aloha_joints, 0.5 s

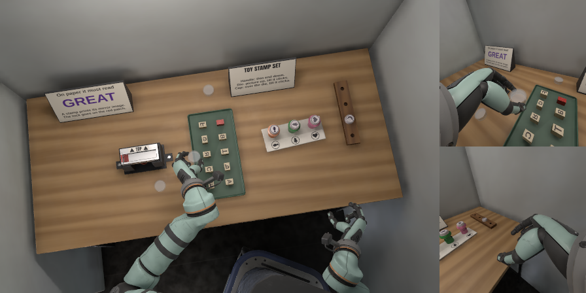R joints 8 5 -51 123 -5 -104 139, 378 -2 937, 50 49 -71, 70 -71 0, 32, tips 13 9 104, 12 70 106, 6 37 62. L joints -13 40 -2 130 21 -96 146, 377 423 921, 62 -6 -78, -13 -99 -3, 18, tips 13 -16 105, 13 -58 105, 5 -37 53. Torso joints 312. Base. Camera 173 244 2205, 20 9 -98, 35 -94 -2
[-0.223, 0.695, -0.042, 2.261, 0.363, -1.684, 2.540, 0.23, 0.013, -0.016, 0.105, 0.013, -0.058, 0.105, 0.005, -0.037, 0.053, 0.139, 0.095, -0.892, 2.141, -0.091, -1.814, 2.432, 0.40, 0.013, 0.009, 0.104, 0.012, 0.070, 0.106, 0.006, 0.037, 0.062, 0.312, 0.000, 0.000, 0.000]

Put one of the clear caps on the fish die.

[0.122, 0.502, -0.259, 2.083, 0.285, -1.849, 2.547, 0.04, 0.014, -0.032, 0.102, 0.014, -0.043, 0.101, 0.005, -0.038, 0.053, 0.140, 0.095, -0.892, 2.140, -0.091, -1.813, 2.432, 0.40, 0.013, 0.009, 0.104, 0.013, 0.070, 0.106, 0.006, 0.037, 0.062, 0.312, 0.000, 0.000, 0.000]
